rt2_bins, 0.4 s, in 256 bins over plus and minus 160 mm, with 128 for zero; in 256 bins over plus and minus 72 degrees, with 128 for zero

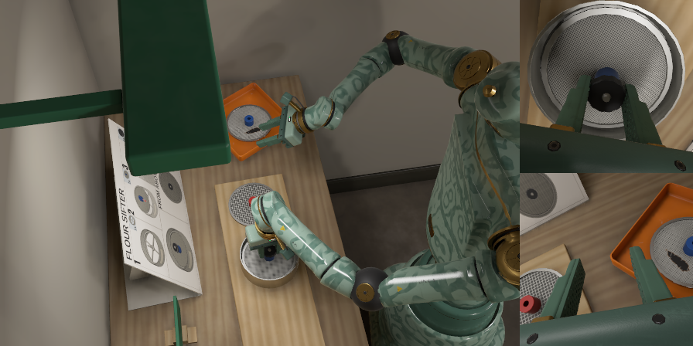R 575 -288 137, 81 -9 -58, -11 -99 0, 48. L 555 38 75, 0 0 -100, 96 29 0, 33. Base. Camera 550 762 1540, 2 -55 -84, -100 -1 -1

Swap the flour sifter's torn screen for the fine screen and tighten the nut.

0 128 128 128 128 128 128 144 128 127 129 127 127 181 137 128 128 128
